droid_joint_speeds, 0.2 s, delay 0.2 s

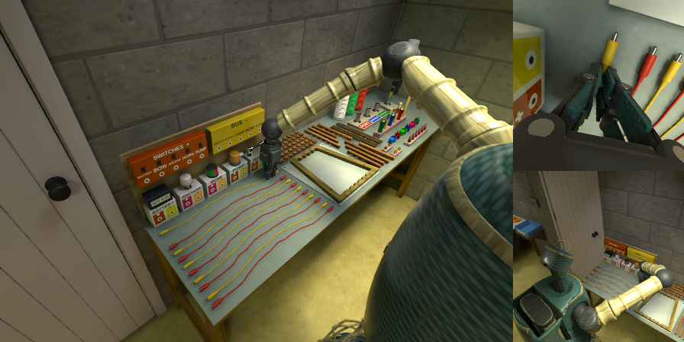R joints 109 27 46 93 -72 -54 141, 789 -126 17, 0 1 -100, -100 -5 0, 6. Torso joints 621. Camera 100 458 762, 63 -46 -63, -59 -81 1

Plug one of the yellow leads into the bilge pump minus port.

[0.13, 0.01, -0.01, 0.08, 0.04, -0.06, -0.05, 1.00, 0.001]
